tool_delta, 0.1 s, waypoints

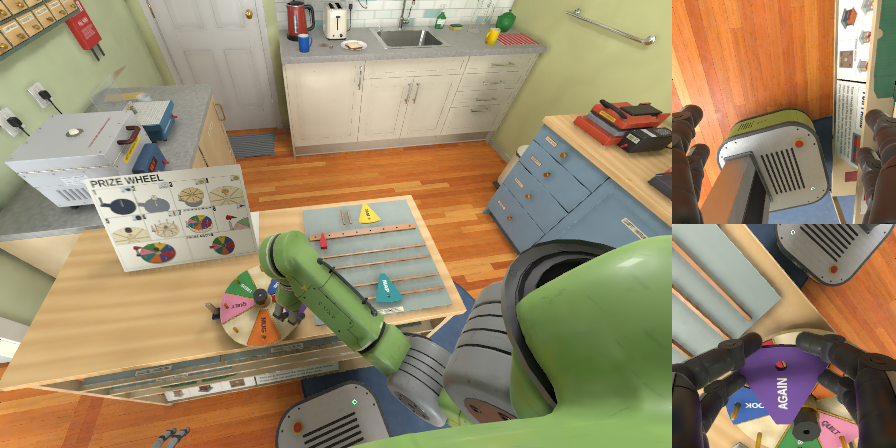R -78 646 242, 1 100 1, -52 1 -85, 26, tips 19 -24 144, 18 17 144, -18 37 146, -18 -41 146. L -413 926 -85, 0 100 0, -4 0 100, 126, tips 18 74 147, 18 -74 147, -18 -74 147, -18 74 147. Base. Head -20 52. Camera 1612, 2 79 62, 100 -2 0

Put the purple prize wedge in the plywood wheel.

R483530513499498505485t500502499i500492497m500480496r500523496 L500500500500500500500 B500500499 E502500
